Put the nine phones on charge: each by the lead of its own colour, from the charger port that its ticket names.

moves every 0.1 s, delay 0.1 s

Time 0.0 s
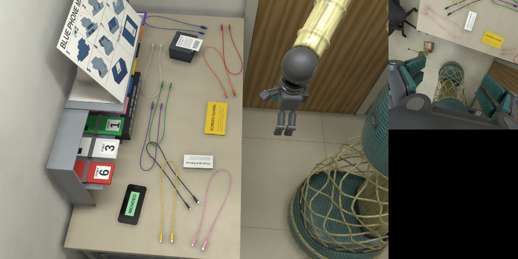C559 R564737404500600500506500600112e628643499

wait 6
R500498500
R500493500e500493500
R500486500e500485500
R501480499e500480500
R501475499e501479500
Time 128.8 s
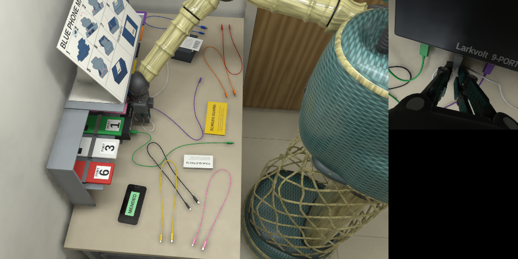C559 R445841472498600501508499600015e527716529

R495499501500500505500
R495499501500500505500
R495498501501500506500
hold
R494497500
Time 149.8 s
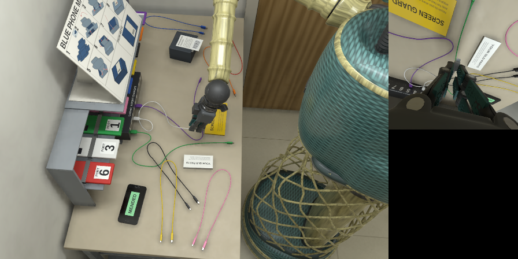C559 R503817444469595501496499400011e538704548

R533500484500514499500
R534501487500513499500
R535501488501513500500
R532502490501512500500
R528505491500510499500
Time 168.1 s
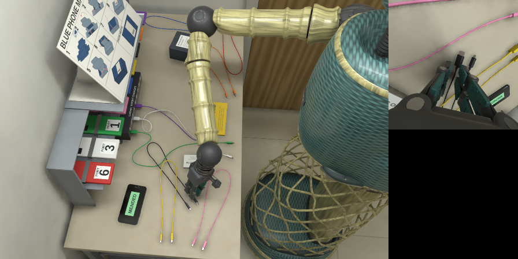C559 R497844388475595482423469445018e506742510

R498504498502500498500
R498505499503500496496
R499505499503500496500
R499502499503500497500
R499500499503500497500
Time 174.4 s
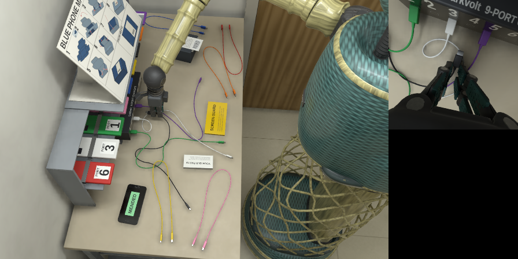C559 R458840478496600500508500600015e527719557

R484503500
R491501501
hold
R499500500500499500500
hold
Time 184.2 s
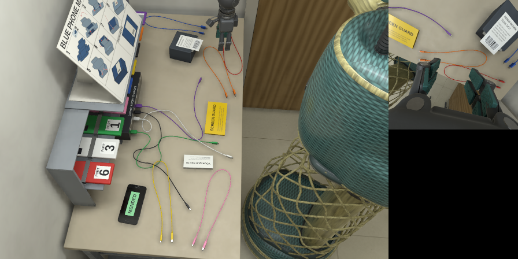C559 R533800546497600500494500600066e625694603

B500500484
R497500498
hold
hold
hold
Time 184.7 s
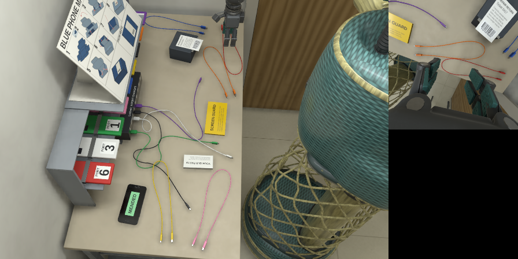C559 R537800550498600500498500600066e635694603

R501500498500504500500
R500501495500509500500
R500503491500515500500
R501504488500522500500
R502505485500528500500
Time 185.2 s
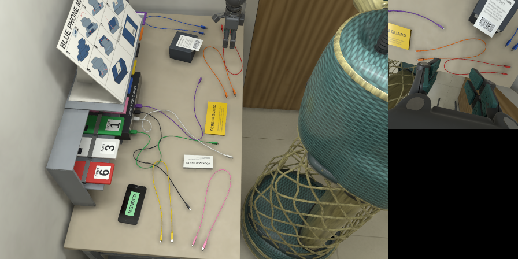C559 R538801548498600501515500599066e634693603

R501506484500531500500
R500506484499533500500e488503498
R499506484499533500500e486504497
R498507484499533500500e485503497
R498507485499533500500e486502497
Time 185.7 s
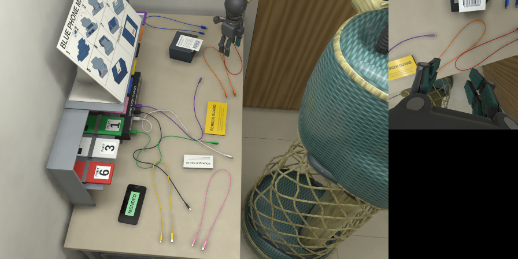C559 R538805539499600502569500573066e627693602

R498506486500534499500e485504497
R497506487500534499500e487503498
R496506487500533500500
R496506488500533500500
R496506489499533500500
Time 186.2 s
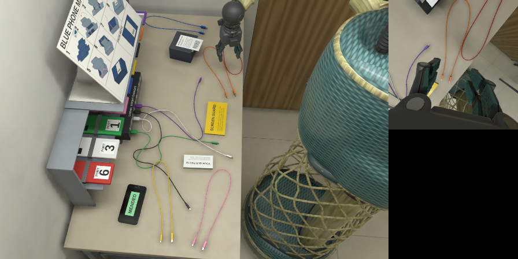C559 R536808532500600502598499517066e619695600

R496506490499533501500
R497506492500534501500e491506498
R497506493500534500500e492507499
R497507493499533500500e493507499
R497507494499533500500e494505499
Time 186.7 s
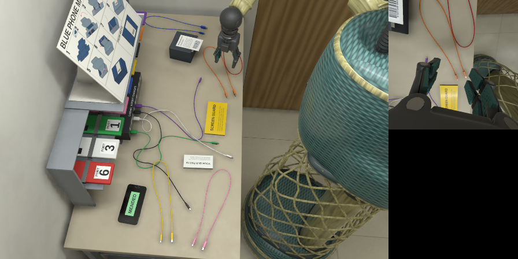C559 R534812527501600501589500455066e613697598

R497506495500533500500e494505499
R498505495500533500500e496506500
R499506496500533500500
R501506497500534500500
R501506497500533501500
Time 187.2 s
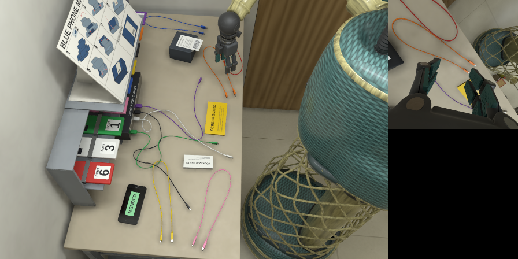C559 R533815525501600500545500411066e610700598

R502506497500533501500
R502506496500533500500e500509502
R503506497500533500500
R504507497500533500500
R505507497500534500500
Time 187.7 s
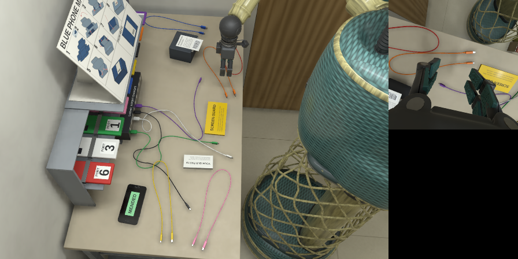C559 R535819523501600500484500401066e609703598

R506506497500534500500
R507506497500533500500e505509504
R508506496500533500500e505510504
R509507495500533500500e504510503
R509507494500533500500e504510503
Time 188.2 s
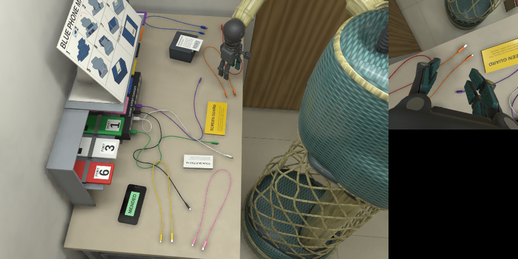C559 R539822522500600500428500431066e610708600

R508508494500531500500e502510502
R507511495500526500500e500512501
R506514495500521500500e499513501
R505514497500514500500e500513501
R503512499500507500500
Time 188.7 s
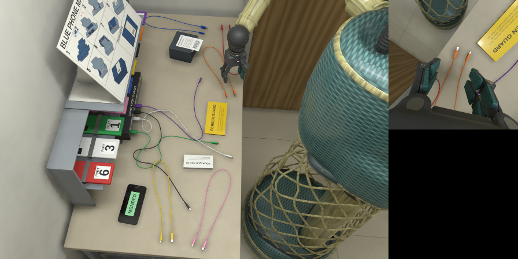C559 R543829519500600500404500473066e611714601

R501508499
R500504499
hold
hold
hold
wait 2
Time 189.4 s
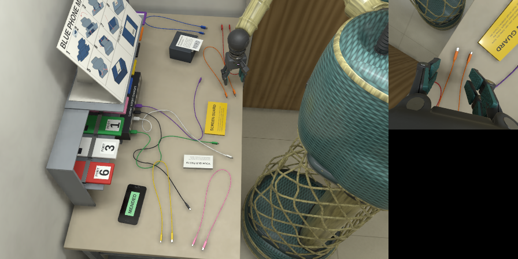C559 R543832519500600500403500477066e611717601

hold
hold
R500500500
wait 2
R501502500500500502460
R502504500500500504460
R504508500499500506460
R504511500498500509466
R505513500497499511500
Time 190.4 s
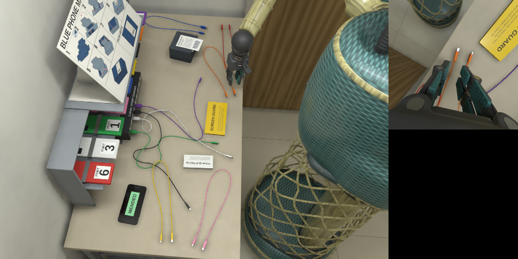C559 R544834519493600499403493477019e614719602

R505514500497499512500
R505514501498500512500
R505512500498500510500
R504509500498499508500
R503506500499500505500
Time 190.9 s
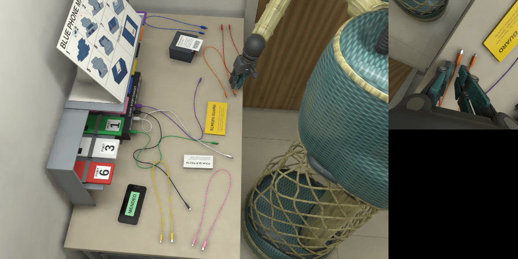C559 R547841519473596494407473476019e627728606

hold
R500501500500500501500
hold
hold
hold
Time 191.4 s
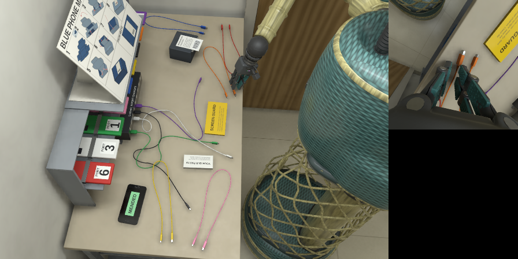C559 R547843519470595493408469476019e631731606

R500500499
R499500498499500500500
R499501499
R500502500
R500502500
R500502499
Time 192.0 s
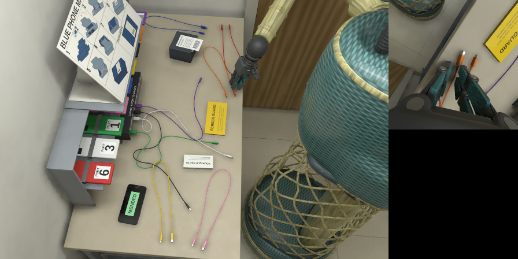C559 R547843519470595492408469477019e631732606

R500502499
R500500500
hold
hold
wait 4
R499501500
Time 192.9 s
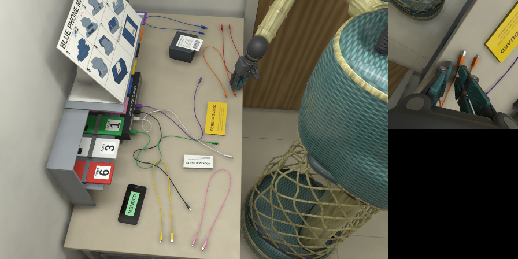C559 R547844519470595492408469477019e631732606

R497501499
R496501499501500499500
R495501499
R495501498
R495502498500500500500
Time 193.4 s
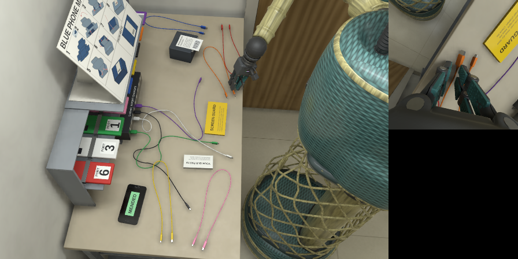C559 R546844519470595493408469476019e629731606

R496503499
R497504499501500497500
R498504499502500495496
R497502499501500495500
R498501499501500496500
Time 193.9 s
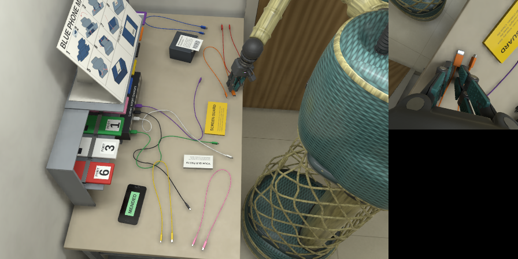C559 R544845518474596494407473476017e624731605

R499501499501500497500
R499500499501500496500
R498500499502500492500
R498500499503500488500
R497500499504500487500
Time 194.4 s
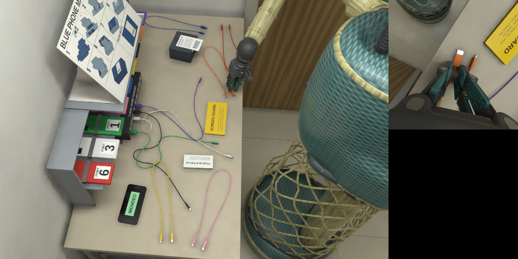C559 R543845518483598496405483476016e617728603

R497501499503500487500
R498502499502500492500
R499503500500500497500
R500504500
hold
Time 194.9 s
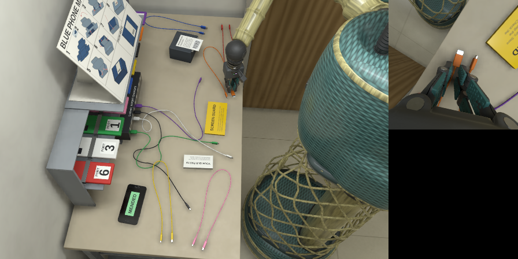C559 R542846518500600499403500475016e605724599

R500504500
R500503500501500500492
R500502500501500500492
R500502500500500500492
hold
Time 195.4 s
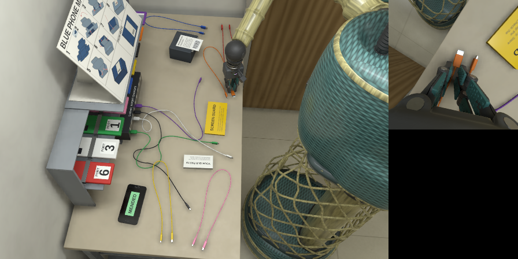C559 R542846518501600499403501475015e605725598

hold
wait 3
R500498500
R500493500501499501500
R498486499500496501500
R495481498500492500500
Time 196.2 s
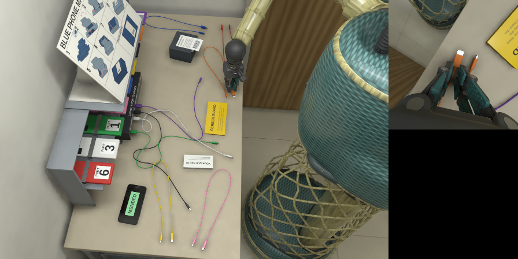C559 R542845518500600499403500475015e605724599

R490479497500485500500
R485480496500478500500
R480486495500472499500
R477492494500468499500e480492490
R475496493500467500500e479496489
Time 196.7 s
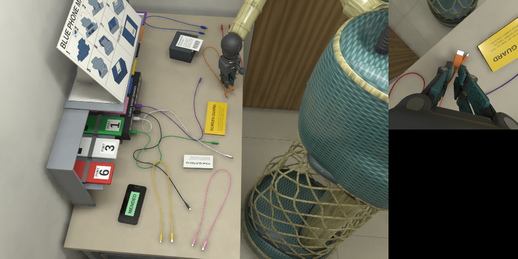C559 R536835517501600499417500444015e600715596

R474499493500467500500
R474499492500467500500
R475500491500467500500
R476500491500466500500
R477500491499466500500
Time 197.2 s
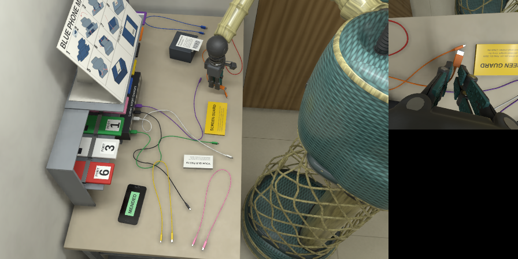C559 R522834513502600500466501406015e588712589

R479500490499467500500
R480500490500467500500
R480499490500467501500e484502489
R480499491500467500500e485503489
R482500492500466500500e485502488
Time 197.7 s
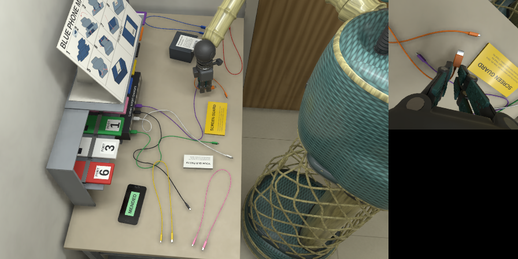C559 R510834507502600501528500404015e577712582

R483501492500466500500e486503489
R483499492500467501500e487500489
R484500493501467501500e488502490
R486500493501467500500
R485499495500467500500
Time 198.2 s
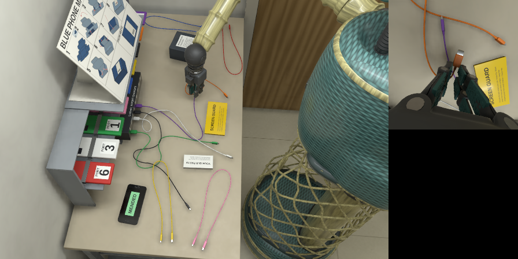C559 R501835503502600502580500440015e570713576

R486501495500466500500
R486500496500466500500
R486500497501467500500
R486500498501467500500
R487500498500467500500
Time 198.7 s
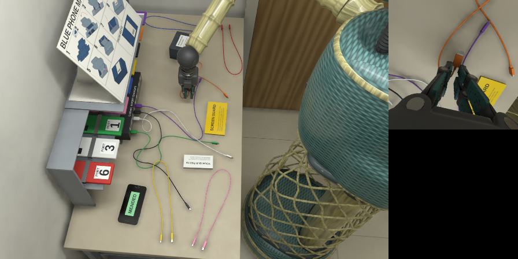C559 R492835501500600504600500499015e565714571

R486500499500467500500
R485499501500466501500
R485499502500466501500
R485500503501467500500
R484500502501467500500e497506497
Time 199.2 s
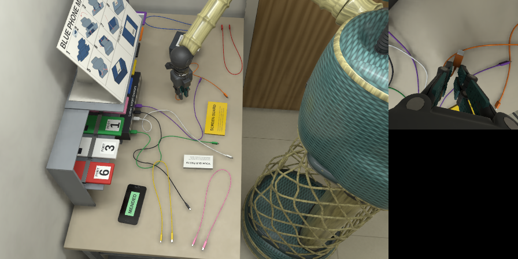C559 R485835501498600503581500559015e562715569

R483499503500466501500
R483500504500467501500
R481501505500469501500
R478504504501472500500
R473508503501479500500
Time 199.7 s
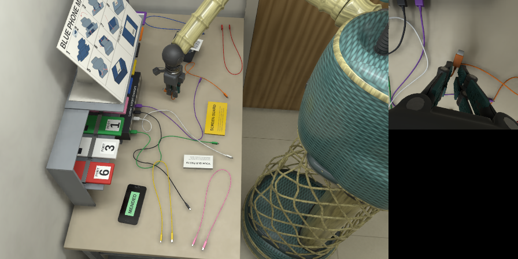C559 R475835503496600501532500595015e560719567

R469511501500486501500
R467512500500493501500
R469511501
R475508501
R482504500500499500500
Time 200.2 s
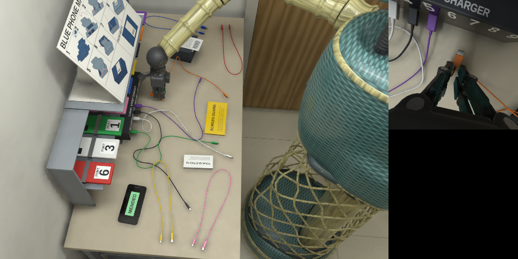C559 R459841504496600501509500600015e553727558

R490501500
R496500500
hold
hold
hold
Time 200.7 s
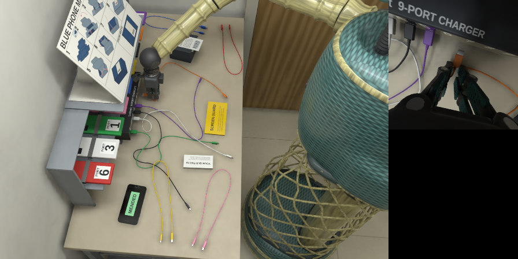C559 R453842504496600501508500600015e550730555

hold
hold
hold
hold
hold
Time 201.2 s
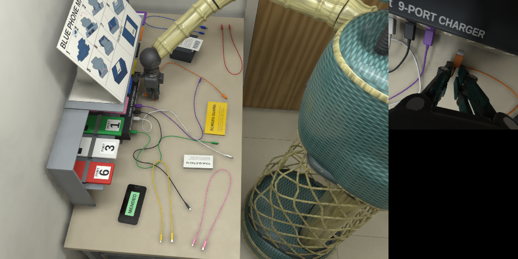C559 R453842504496600501508500600015e550730555

hold
hold
hold
hold
hold
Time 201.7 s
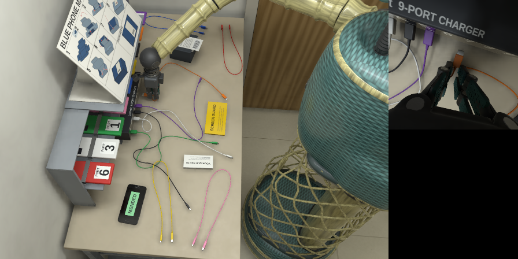C559 R453842504496600501508500600015e550730555

hold
hold
hold
hold
hold
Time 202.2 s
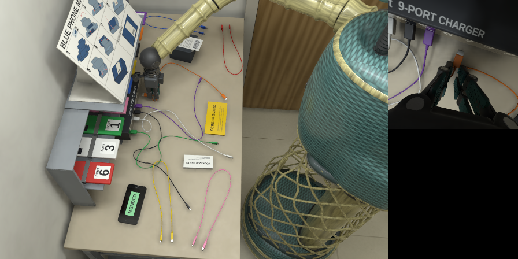C559 R453842504496600501508500600015e550730555

hold
hold
hold
hold
hold
